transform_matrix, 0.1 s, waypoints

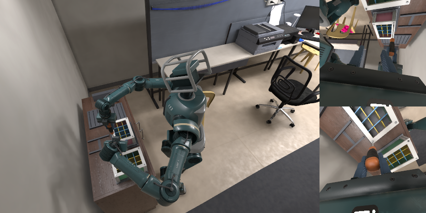R 507 109 1084, 1 -1 -100, -100 0 -1, 29. L 389 258 1160, 1 -71 -71, 100 1 0, 46. Base. Camera 141 758 1975, 4 -69 -72, -100 -6 -1
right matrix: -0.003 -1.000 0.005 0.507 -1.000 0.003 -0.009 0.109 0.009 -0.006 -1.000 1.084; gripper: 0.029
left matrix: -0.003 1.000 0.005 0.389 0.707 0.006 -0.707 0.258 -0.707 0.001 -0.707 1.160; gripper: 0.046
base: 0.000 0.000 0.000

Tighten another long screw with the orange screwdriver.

right matrix: 0.454 -0.891 0.009 0.507 -0.891 -0.454 -0.010 0.108 0.013 -0.003 -1.000 1.087; gripper: 0.000
left matrix: -0.010 1.000 0.009 0.389 0.708 0.013 -0.706 0.258 -0.706 -0.001 -0.708 1.160
base: 0.000 0.000 -0.001
